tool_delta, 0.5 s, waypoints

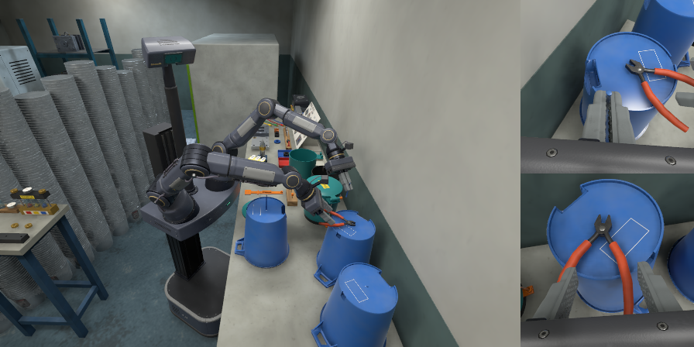R 259 630 705, 70 71 -6, -10 1 -100, 60. L 351 583 813, 27 64 -71, -93 -2 -37, 3. Base. Camera 908, 0 54 84, 100 0 0

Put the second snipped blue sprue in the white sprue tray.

R505520520512499489474 L424445409512495488497 B500500500
